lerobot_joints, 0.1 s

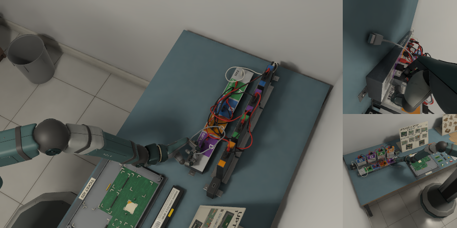R joints 48 82 70 -41 -69, 543 -576 58, 3 -88 -48, 100 0 5, 4, tips 18 33 106, 18 59 108, 7 45 63. Torso joints 768. Base. Camera 102 -811 1431, 36 27 -89, 47 -88 -7
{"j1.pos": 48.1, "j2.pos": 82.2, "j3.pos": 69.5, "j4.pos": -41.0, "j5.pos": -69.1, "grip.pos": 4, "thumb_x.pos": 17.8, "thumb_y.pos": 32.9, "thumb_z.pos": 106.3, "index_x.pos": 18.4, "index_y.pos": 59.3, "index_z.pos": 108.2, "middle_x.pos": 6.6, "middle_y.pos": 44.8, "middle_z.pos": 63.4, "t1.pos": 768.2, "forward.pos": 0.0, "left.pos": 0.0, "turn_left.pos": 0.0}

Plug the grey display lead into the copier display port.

{"j1.pos": 48.1, "j2.pos": 82.2, "j3.pos": 69.5, "j4.pos": -41.1, "j5.pos": -69.1, "grip.pos": 0, "thumb_x.pos": 17.6, "thumb_y.pos": 37.5, "thumb_z.pos": 104.4, "index_x.pos": 19.1, "index_y.pos": 54.1, "index_z.pos": 106.3, "middle_x.pos": 6.6, "middle_y.pos": 44.8, "middle_z.pos": 63.1, "t1.pos": 768.2, "forward.pos": 0.0, "left.pos": 0.0, "turn_left.pos": 0.0}
